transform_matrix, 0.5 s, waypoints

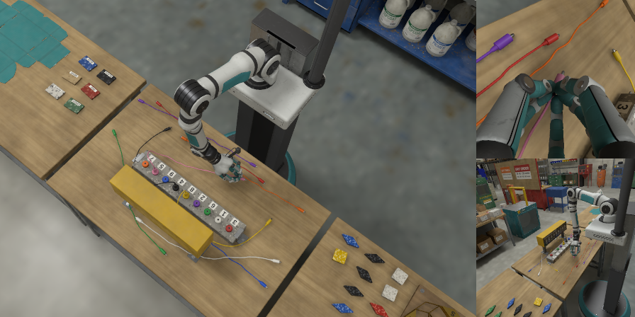R 319 120 61, -23 66 -72, 97 10 -21, 8, tips 0 -12 145, 9 -4 143, 7 9 144, -6 11 145, -11 -6 144. Base. Camera 1022 525 1965, -37 -22 -90, -61 79 6
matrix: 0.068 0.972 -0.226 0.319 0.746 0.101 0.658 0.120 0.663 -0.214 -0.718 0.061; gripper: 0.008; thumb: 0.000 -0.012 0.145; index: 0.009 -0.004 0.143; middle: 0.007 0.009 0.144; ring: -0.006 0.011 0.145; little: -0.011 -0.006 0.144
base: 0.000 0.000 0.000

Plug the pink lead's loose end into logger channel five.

matrix: 0.268 0.963 -0.038 0.349 0.699 -0.168 0.695 0.103 0.663 -0.213 -0.718 0.137; gripper: 0.000; thumb: 0.000 -0.009 0.142; index: 0.005 -0.002 0.141; middle: 0.003 0.004 0.141; ring: -0.003 0.004 0.142; little: -0.005 -0.001 0.141
